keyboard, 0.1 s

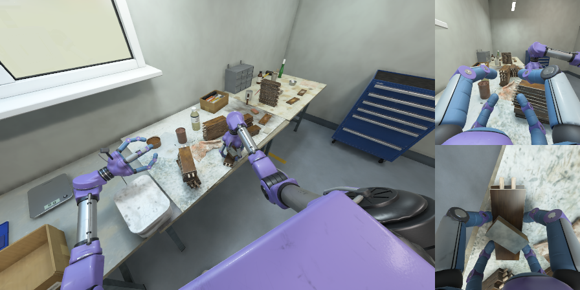R 99 708 666, 1 100 0, -42 0 91, 86, tips 0 -54 178, 53 2 178, 2 52 178, -52 -2 177. L -339 503 507, 69 -7 72, 49 -69 -54, 69, tips 0 45 179, 44 0 178, 0 -44 179, -45 0 179. Head -26 44. Camera 734, 0 69 73, 100 0 0

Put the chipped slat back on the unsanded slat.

R> x15 L> x1
